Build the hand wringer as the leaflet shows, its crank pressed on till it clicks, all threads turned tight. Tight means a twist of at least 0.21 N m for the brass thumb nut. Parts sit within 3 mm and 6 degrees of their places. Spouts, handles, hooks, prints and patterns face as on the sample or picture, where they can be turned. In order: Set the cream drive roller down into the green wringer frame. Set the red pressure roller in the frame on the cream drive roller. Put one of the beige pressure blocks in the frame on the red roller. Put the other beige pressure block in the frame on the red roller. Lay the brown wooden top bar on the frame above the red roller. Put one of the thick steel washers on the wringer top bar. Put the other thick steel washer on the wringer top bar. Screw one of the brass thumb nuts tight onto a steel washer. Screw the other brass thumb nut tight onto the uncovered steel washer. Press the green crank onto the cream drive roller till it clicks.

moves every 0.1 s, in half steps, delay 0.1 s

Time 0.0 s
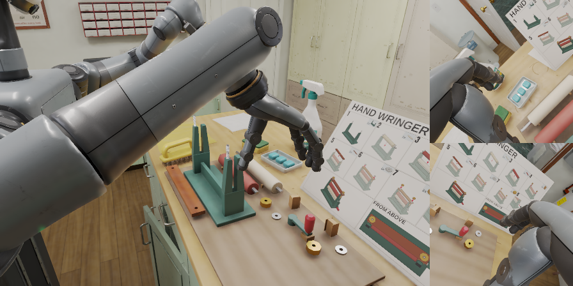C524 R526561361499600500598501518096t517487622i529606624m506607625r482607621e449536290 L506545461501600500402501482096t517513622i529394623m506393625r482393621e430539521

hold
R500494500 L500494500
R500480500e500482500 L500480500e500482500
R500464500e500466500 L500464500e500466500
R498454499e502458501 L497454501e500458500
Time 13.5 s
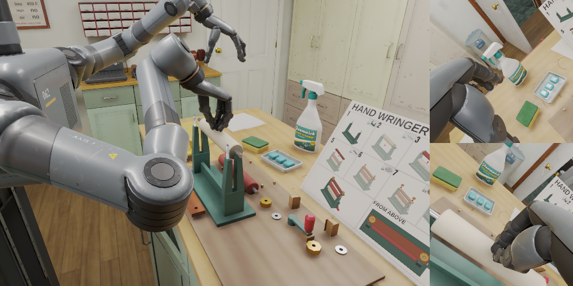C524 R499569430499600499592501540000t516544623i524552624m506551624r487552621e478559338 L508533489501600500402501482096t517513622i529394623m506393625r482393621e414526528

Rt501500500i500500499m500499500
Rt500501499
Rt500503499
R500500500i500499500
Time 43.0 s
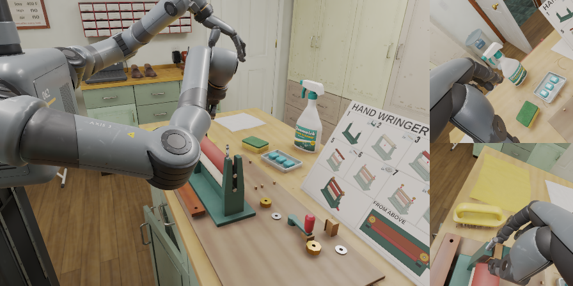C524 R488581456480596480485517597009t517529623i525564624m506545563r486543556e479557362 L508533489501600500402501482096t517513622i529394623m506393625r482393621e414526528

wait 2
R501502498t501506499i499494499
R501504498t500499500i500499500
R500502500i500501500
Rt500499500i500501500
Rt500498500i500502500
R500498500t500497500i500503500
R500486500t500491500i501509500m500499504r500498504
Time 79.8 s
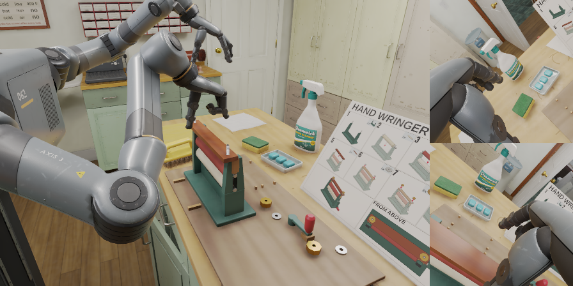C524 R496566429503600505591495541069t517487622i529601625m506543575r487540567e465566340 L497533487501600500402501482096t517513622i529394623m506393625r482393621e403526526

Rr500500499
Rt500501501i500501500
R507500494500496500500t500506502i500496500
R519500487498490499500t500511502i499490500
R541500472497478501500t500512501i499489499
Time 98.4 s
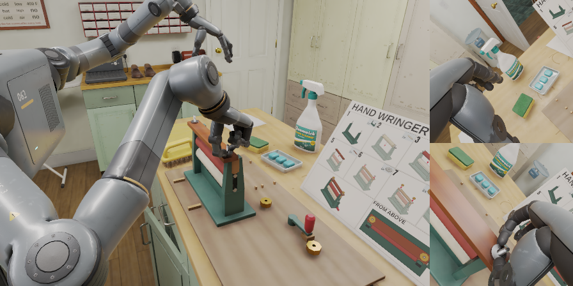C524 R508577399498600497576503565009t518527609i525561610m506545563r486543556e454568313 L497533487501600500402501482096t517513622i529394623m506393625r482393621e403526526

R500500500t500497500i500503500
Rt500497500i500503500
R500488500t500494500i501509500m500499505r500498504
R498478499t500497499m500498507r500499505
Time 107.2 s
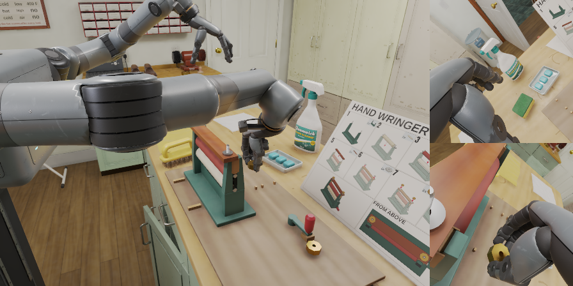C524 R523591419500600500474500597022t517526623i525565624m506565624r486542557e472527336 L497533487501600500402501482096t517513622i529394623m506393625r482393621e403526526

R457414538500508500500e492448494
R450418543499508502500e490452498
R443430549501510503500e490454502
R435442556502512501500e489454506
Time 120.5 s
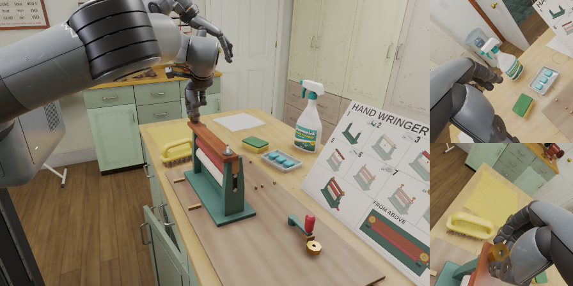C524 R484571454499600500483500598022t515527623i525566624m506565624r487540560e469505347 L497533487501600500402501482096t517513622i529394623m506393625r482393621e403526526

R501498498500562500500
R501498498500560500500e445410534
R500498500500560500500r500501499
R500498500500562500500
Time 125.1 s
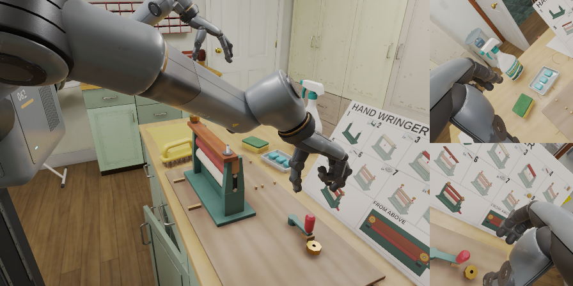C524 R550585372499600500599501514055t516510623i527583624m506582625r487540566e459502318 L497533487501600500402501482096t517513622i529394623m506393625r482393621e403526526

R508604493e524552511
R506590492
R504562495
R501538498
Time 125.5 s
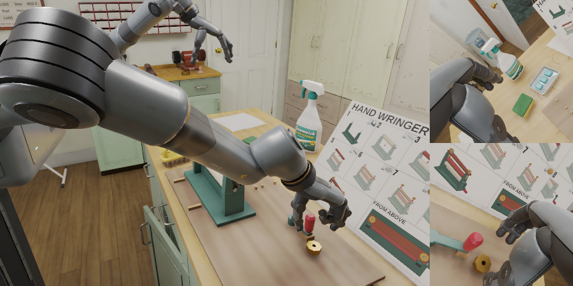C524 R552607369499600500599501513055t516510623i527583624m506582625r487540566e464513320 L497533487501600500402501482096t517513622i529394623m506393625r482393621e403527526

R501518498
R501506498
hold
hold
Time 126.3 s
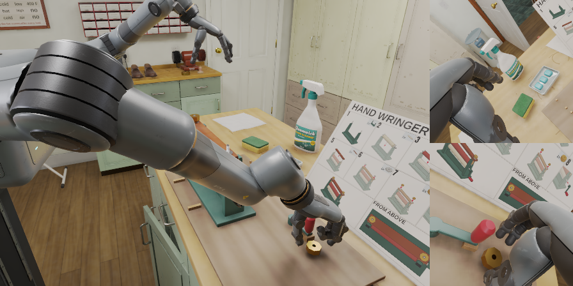C524 R552615369499600500599501513048t517515623i526579624m506579625r487540566e466519320 L497533487501600500402501482096t517513622i529394623m506393625r482393621e403527526

R500524500t500504500i500496500m500495500
R500518500i500496500m500495500
Rt500503500i500496500m500495500
R500502500t500503500i500496500m500495500
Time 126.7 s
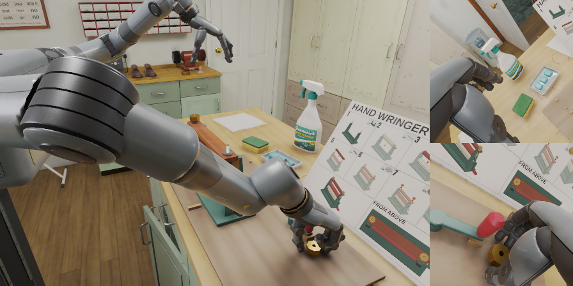C524 R552620369499600500599501513038t517519623i526574624m506573625r487540566e467522321 L497533487501600500402501482096t517513622i529394623m506393625r482393621e403526526

Rt500503500i500496500m500495500
Rt500503500i500496500m500495500
Rt500503500i500496500m500495500
Rt500503501i500496501m500495500
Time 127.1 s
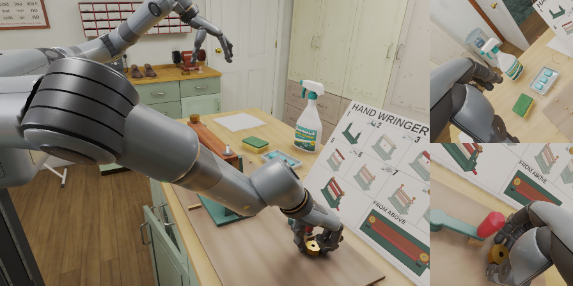C524 R552620369500600500599500513029t517522623i526569624m506567625r487540566e467523321 L497533487501600500402501482096t517513622i529394623m506393625r482393621e403526526

Rt500500501i500496501m500499500
Rt500498500i500495500
Ri499493499
Rt500507499i500496499m500497499
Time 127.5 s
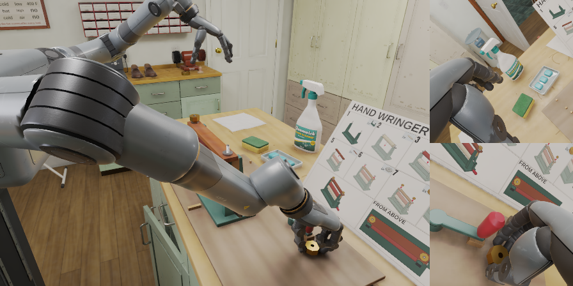C524 R552620369500600500599500513027t517521624i525564625m506565625r487540566e467523321 L497533487501600500402501482096t517513622i529394623m506393625r482393621e403526526

Rt501517497i500494498m500493498r500500498
Rt501517497r500500497
R498498499t501517496i500494498m500493497r500500497
R500490500t501518495i499492497m500491496r500500497
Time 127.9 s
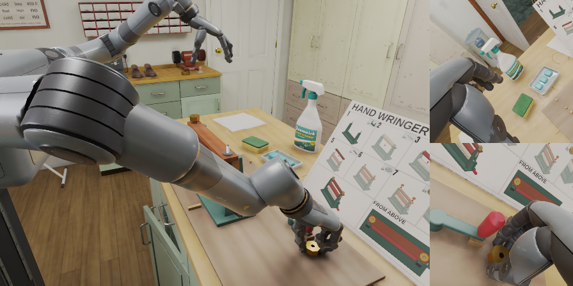C524 R552620369500600500599500513023t517524624i525563625m506564625r487540564e467523321 L497533487501600500402501482096t517513622i529394623m506393625r482393621e403526526

R500480500t501519495i499491497m500490496r500500497e500482504
R497458503r500500497
R490436507499496502500r500500497
R479414512499490502500t502521494i499490497m500489495e477456474
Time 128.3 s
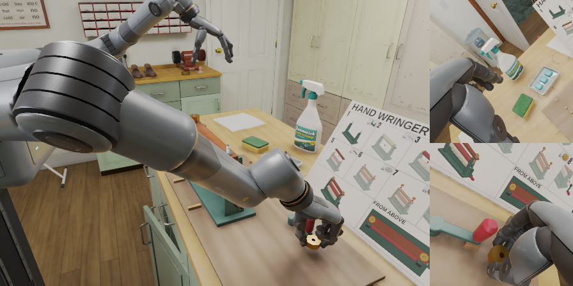C524 R552614370499600500599500513022t517524623i525563624m506564625r487540560e466519320 L497533487501600500402500482096t517513622i529394623m506393625r482393621e403526526

R470400517500486500500t502524493i499489497m500488495r500501498
R468394518500484500500t503526492i499488496m500487494r500501498
R469394521500484500500
R468394523499484502500r500501499
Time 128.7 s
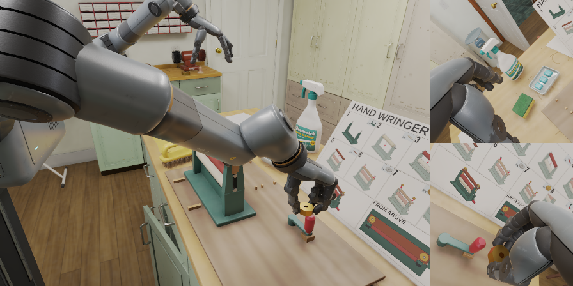C524 R545590374500600500597500525022t517525623i525562625m506564624r487541558e458506313 L497533487501600500402501482096t517513622i529394623m506393625r482393621e403526526

R464396526499482502500e466450487
R452408533499474502500e466456487
R437424542500468500500
R424452551500460500500
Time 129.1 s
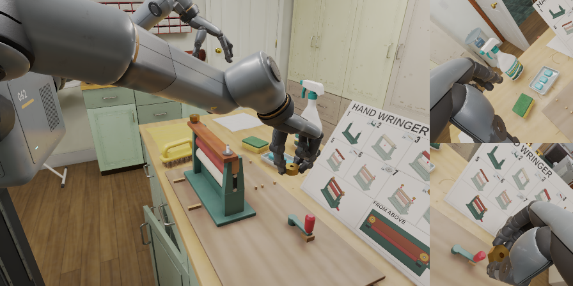C524 R537572380499600500592501539022t517525623i525562624m506564624r487542557e452498311 L497533487501600500402500482096t517513622i529394623m506393625r482393621e403526526

R415476558499454502500
R411486561499452502500
R411482561501454503500e487488494
R420476556501458503500e489486500
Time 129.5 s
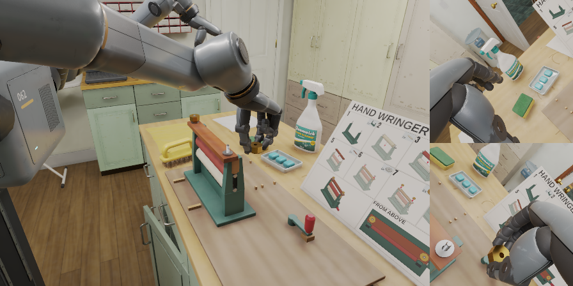C524 R519566392499600500574501567022t517525623i525562624m506564624r487542557e448496307 L497533487501600500402500482096t517513622i529394623m506393625r482393621e403526526

R430474548500464500500
R456492529500478500500
R483508512
R497514503501498503500
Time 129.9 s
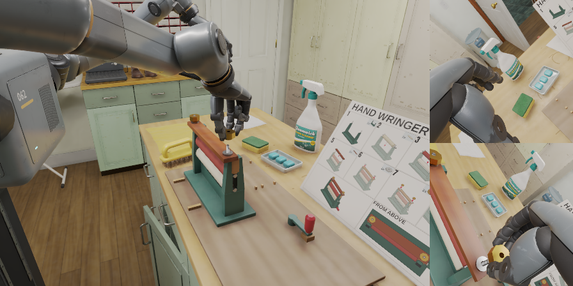C524 R506563401499600500558501582022t517525623i525562624m506564624r487542557e446494307 L497533487501600500402501482096t517513622i529394623m506393625r482393621e403526526

R500508500
hold
hold
R498504499
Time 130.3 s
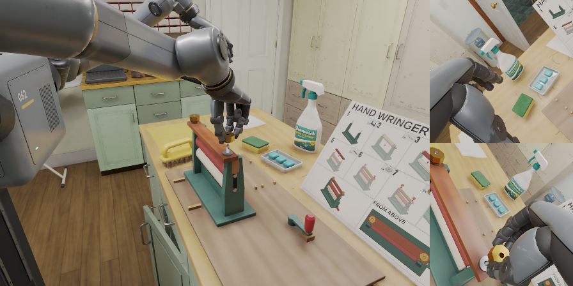C524 R506564401498600500557501582022t517525623i525562624m506564624r487542557e447495307 L497533487501600500402501482096t517513622i529394623m506393625r482393621e403526526

R499510497500498500500
R499510497
R500510500
R500514500
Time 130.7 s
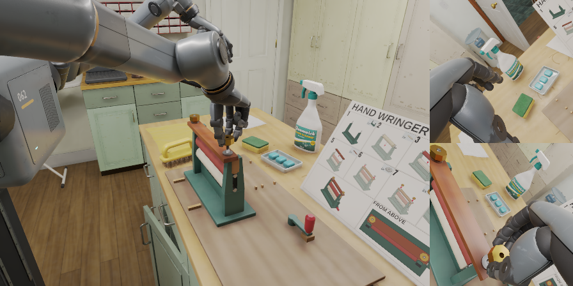C524 R506566401498600500557501582022t517525623i525562624m506564624r487542557e447495307 L497533487501600500402501482096t517513622i529394623m506393625r482393621e403526526

R498518499
R498516499
R500512500500504500500
R502508501500522500500
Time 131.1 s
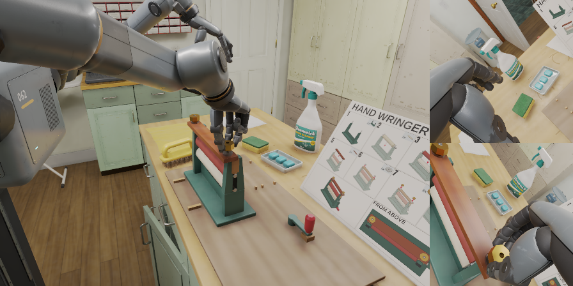C524 R506570401498600500557501582022t517525623i525562624m506564624r487542557e448496307 L497533487501600500402501482096t517513622i529394623m506393625r482393621e403526526

R500502500500540500500
R500500500501548498500e499490506
R500500500500550500500
R500500500500550500500
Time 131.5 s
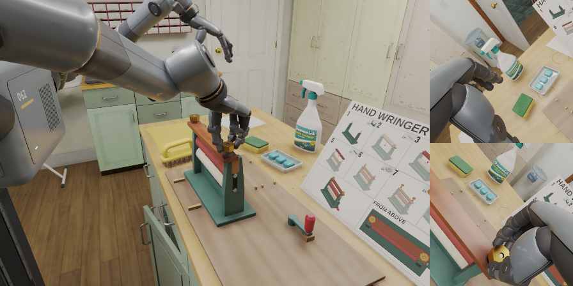C524 R506570401499600500578501562022t517525623i525562624m506564624r487542557e448495308 L497533487501600500402501482096t517513622i529394623m506393625r482393621e403526526

R500500500500546500500
R500500500500528500500
R500500500500510500500
hold
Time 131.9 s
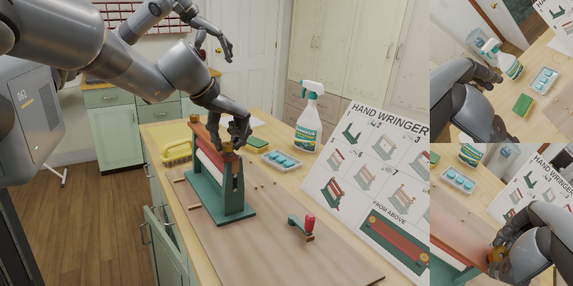C524 R507570401499600500592501540022t517525623i525562624m506564624r487542557e449494310 L497533487501600500402501482096t517513622i529394623m506393625r482393621e403526526

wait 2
R500502500t501520495i499492498m500490496r500501499
Rt500507499i500497499m500496499r500501500
Rt500499500i500501500m500501500r500499500
R500502500499500502500t500499500i500501500m500501500r500499501
R506504501496500509500t500499500i500502500m500502500
R511506505492498514500t500498500i500502500m500502500
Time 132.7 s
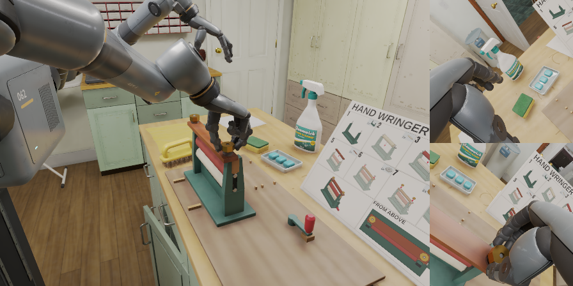C524 R507570401498600500592502540025t517523624i525564625m506566625r487542557e450494311 L497533487501600500402501482096t517513622i529394623m506393625r482393621e403526526

R508504526493484510500t500496500i501507500m500506500r500500501e516488533
R504502546498470504500t500494499i501511500m500509500r500499505e517492534
R510500546500462500500i501509500r500498506
R519500535500460500500r500499506
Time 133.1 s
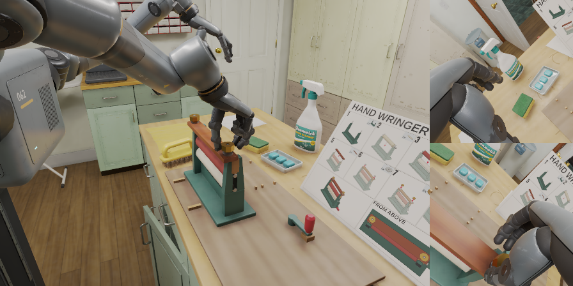C524 R508571405491600496586510550039t517515624i526571625m506572625r487541559e453492317 L497533487501600500402501482096t517513622i529394623m506393625r482393621e403526526

R528500515500462500500t500501500r500500504
R535498496501462498500r500500503
R530500476501462498500
R519502463500462500500t494498500
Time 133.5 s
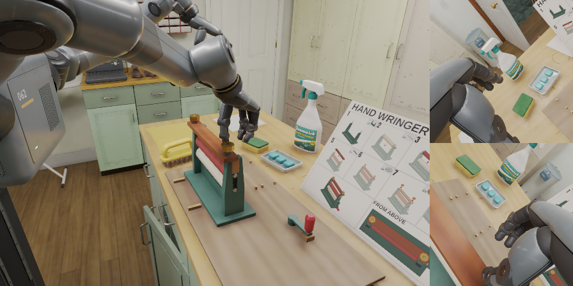C524 R513571411493600494568509573041t521518623i526576625m506575625r487540566e457495320 L497533488501600500402501482096t517513622i529394623m506393625r482393621e403526526

R498504455499462502500t494494501
R478504457500462500500t495491501 L501498492
R456502476500460500500t498491501
R444498497500460500500t500494500e490506482 L496498500
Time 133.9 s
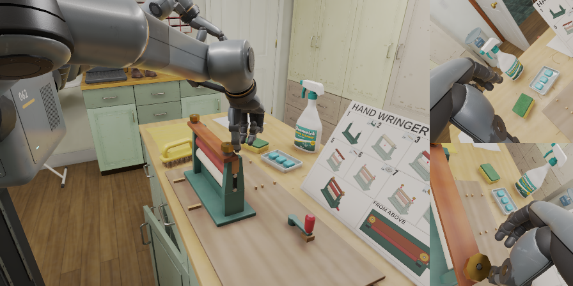C524 R514571403495600492545509589041t515518623i526576625m506576625r487540566e456499314 L498533487500600500402500482096t517513622i529394623m506393625r482393621e403526526

R444498517500462500500t502500500e496502494 L496500505
R455500528500462500500t503504500e506506505
R471502535499460502500e520510520 L500500504
R488502536499462502500t501505500
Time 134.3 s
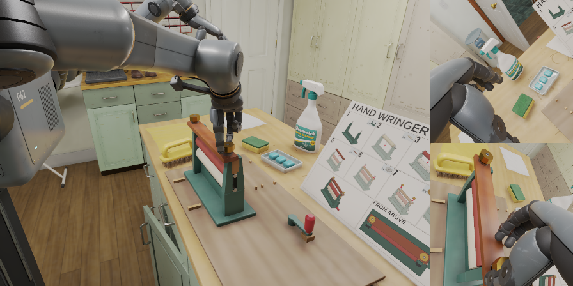C524 R502571405498600492517508598045t516514624i526576625m506576625r487540566e455501312 L497533487501600500402501482096t517513622i529394623m506393625r482393621e403526526

R508500532499462502500
R525500522500462500500 L501500498
R536500508500462500500
R538502489500462500500
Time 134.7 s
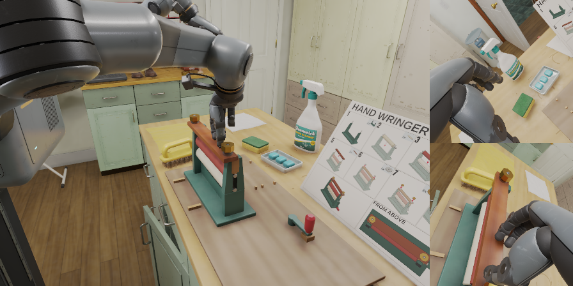C524 R504571413501600492485508598038t519521624i526576625m506576625r487540566e463507322 L496533487501600500402501482096t517513622i529394623m506393625r482393621e403526526

R528504471500462500500t497496500e513520515
R512504459500462500500e505514502
R487500455500462500500t499495500e499510488
R471498456500464500500t501496500
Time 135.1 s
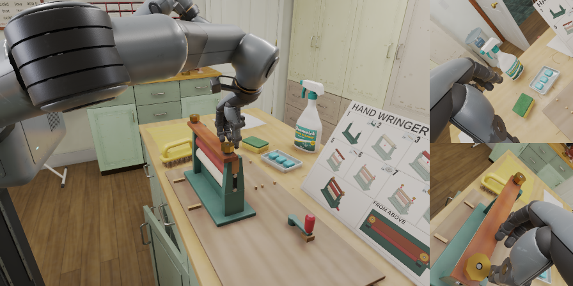C524 R508572408503600493460508591039t515520623i526576625m506576625r487540566e465510323 L497533487501600500402500482096t517513622i529394623m506393625r482393621e403526526

R477498474500478500500t502497500
R488498492t504501500
Rt503502500
Rt503504500
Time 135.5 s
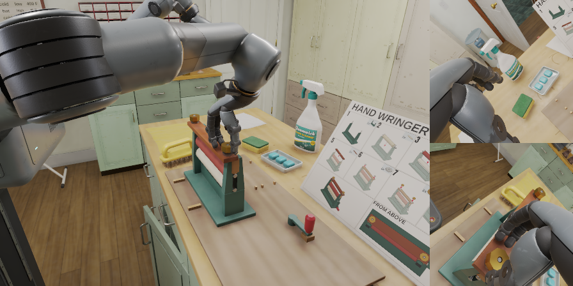C524 R504571402504600494445508583045t515514623i526576625m506576625r487540566e464511320 L497533487501600500402501482096t517513622i529394623m506393625r482393621e403526526

hold
R492500499t502505500
R471500496499500502500t501506500
R458500501t501507500
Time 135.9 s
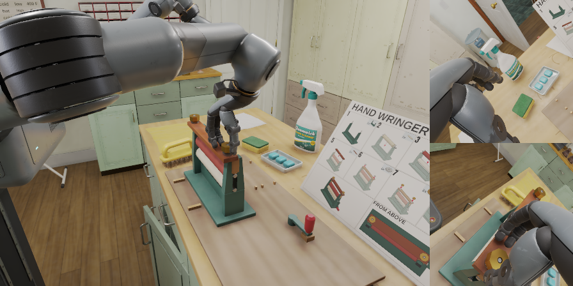C524 R504571402504600493445508583045t517514624i526576625m506576625r487540566e463511320 L497533487501600500402500482096t517513622i529394623m506393625r482393621e403526526

R461500518 L497500501
R478498534t500507500
R504500546e515494535
R525502542t499502500
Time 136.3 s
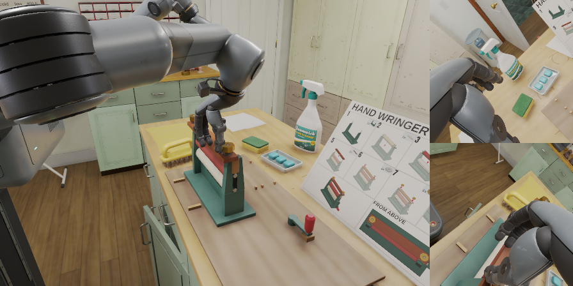C524 R497571405503600493445508583039t518520624i526576625m506576625r487540566e463510319 L497533487501600500402501482096t517513622i529394623m506393625r482393621e403526526

R543502526t498499500
R549502503t497497500
R540502479t497495500
R522500462t498494500
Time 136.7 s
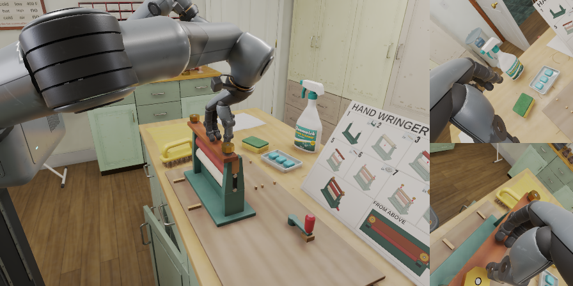C524 R504571411503600493445508583035t518524623i526576625m506576625r487540566e467511327 L497533488501600500402501482096t517513622i529394623m506393625r482393621e403527526

R496498454t499494500 L500498496
R472498459t501495500
R455500473e478486461
R450500495t504501500 L496498500
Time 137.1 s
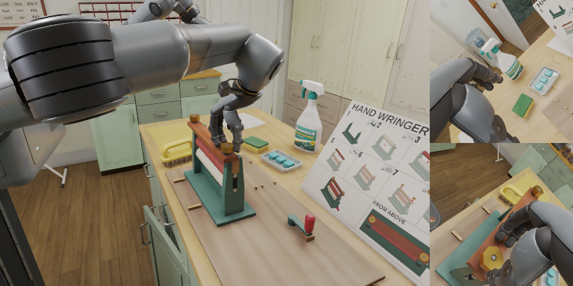C524 R505572403504600493445508583044t513515623i526576625m506576625r487540566e464512321 L497533487501600500402500482096t517513622i529394623m506393625r482393621e403527526

R458498520t503503500 L497500503
R476500538t502504500
R504500546t501505500
R528500541
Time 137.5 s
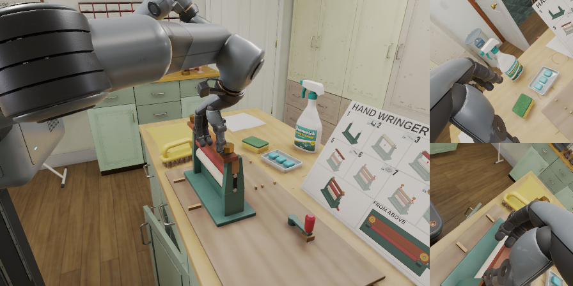C524 R497571405503600493445508583044t518515624i526576625m506576625r487540566e463510319 L497533487501600500402501482096t517513622i529394623m506393625r482393621e403527526

R546502525t496502500
R551504503t495498500e515506531
R545504479t495495500
R526500461t497494500
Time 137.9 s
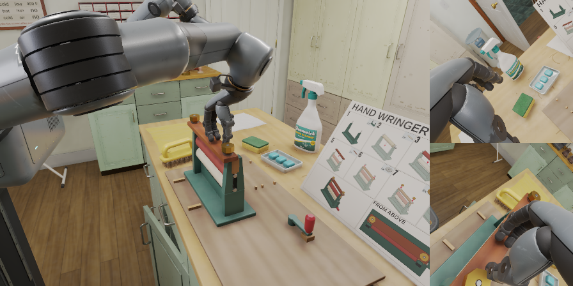C524 R504572411503600493445508583035t518524623i526576625m506576625r487540566e467511327 L497533488501600500402501482096t517513622i529394623m506393625r482393621e403527526

R497500453t498494501
R481498459t500495501
R484500477t502497501
R493500497t503500500
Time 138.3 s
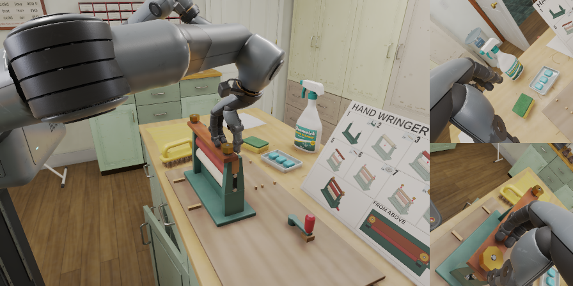C524 R506572403503600493445508583044t513515624i526576625m506576625r487540566e464512321 L497533487501600500402500482096t517513622i529394623m506393625r482393621e403527526

Rt503501500
Rt503503500
hold
R496498500t502505500
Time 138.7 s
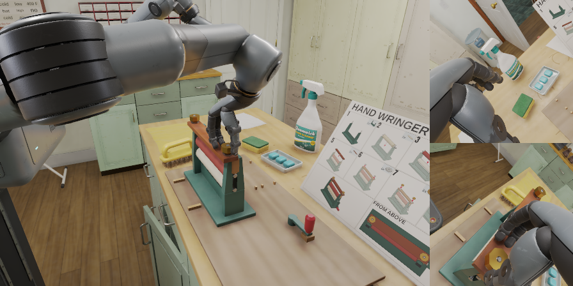C524 R505572402503600493445508583046t516513624i526576625m506576625r487540566e464512320 L497533487501600500402501482096t517513622i529394623m506393625r482393621e403527526

R480500495t501506499
R463500494
R459500503t501507499e488486483
R465498519
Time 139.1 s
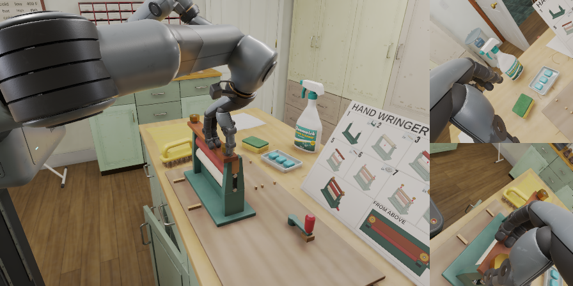C524 R501572401503600493445508583044t517515624i526576625m506576625r487540566e463511318 L497533487501600500402500482096t517513622i529394623m506393625r482393621e403527526

R484498535t500505500
R503502543t499500500
R523502537t499498500
R539502526t497497500
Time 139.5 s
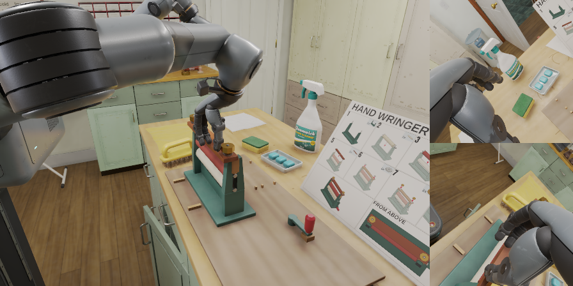C524 R497572408503600493445508583038t519521623i526576625m506576625r487540566e464510321 L497533487501600500402501482096t517513622i529394623m506393625r482393621e403526526

R547500508t497495501
R547502488t497494501
R540502479t498494501
R529500480t499495500e502502505
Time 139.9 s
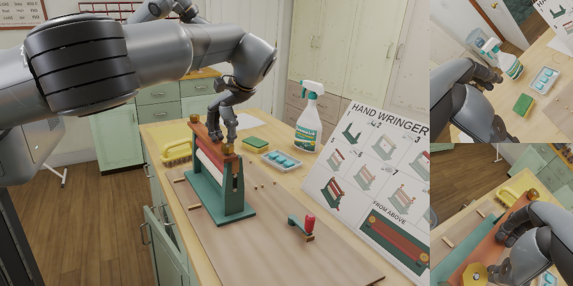C524 R506572411503600493445508583039t516520624i526576625m506576625r487540566e467512327 L497533488501600500402501482096t517513622i529394623m506393625r482393621e403526526

R511498472t501499500e494494489
R495498458t501501500e484492467
R486496458505500502500t501502500
R482494468514500508500
